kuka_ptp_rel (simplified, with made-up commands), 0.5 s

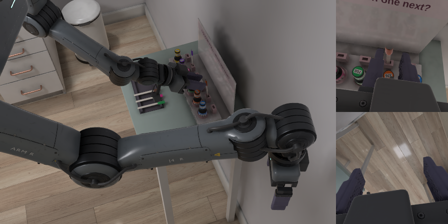R joints 41 -4 -5 62 2 -103 5, 640 -179 356, 0 0 -100, 0 -100 0, 94. L joints -12 13 -21 81 32 -19 23, 461 312 130, 77 30 -57, 36 -93 -1, 27. Torso joints 787. Base. Camera 492 -605 1162, -10 60 -79, 100 7 -7

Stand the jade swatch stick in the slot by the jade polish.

L: PTP_REL {A1 -2.64, A2 1.89, A3 6.19, A4 6.37, A5 -15.67, A6 -22.06, A7 3.97}
L: GRIP(20.7)
